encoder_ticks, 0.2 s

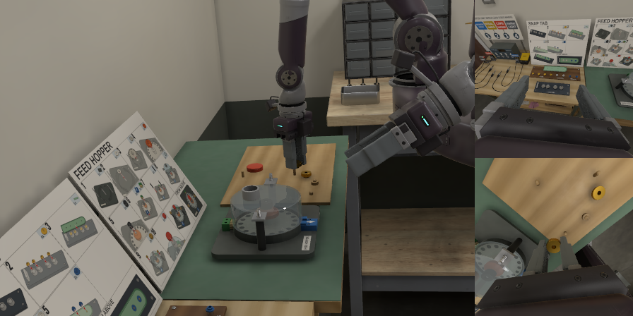R joints 21 25 36 111 -3 7 -142, 336 -294 107, 0 -1 -100, -82 -57 1, 27. L joints 52 -4 34 125 102 51 13, 400 349 338, 85 -14 -50, -29 -93 -23, 94. Torso joints 781. Base. Camera 699 1215 678, -13 -93 -33, -98 18 -10
2283,2338,2453,3315,2010,2132,432,27,2644,2002,2438,3473,3210,2634,2191,94,781,0,0,2048

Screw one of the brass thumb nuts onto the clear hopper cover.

2225,2334,2424,3307,2047,2176,346,0,2644,2003,2438,3473,3209,2634,2191,94,781,0,0,2048
